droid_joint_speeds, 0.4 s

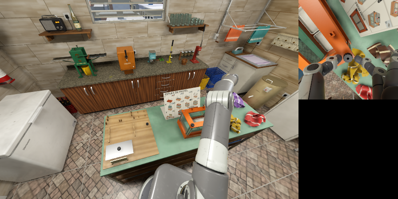R joints -2 63 -33 51 6 86 -46, 785 -154 240, 2 0 -100, 100 -6 2, 35, tips 0 -30 176, 30 120 161, 0 28 178, -30 121 160. Torso joints 923. Base. Camera 16 185 934, 66 24 -72, 34 -94 0

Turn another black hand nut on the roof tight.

[0.20, -0.05, 0.46, -0.06, -0.41, -0.01, -1.82, 0.77, 0.000, 0.000, 0.000, 0.000, -0.003, 0.003, 0.000, 0.000, 0.000, 0.000, 0.000, 0.000, 0.000, 0.000, 0.000, 0.000]
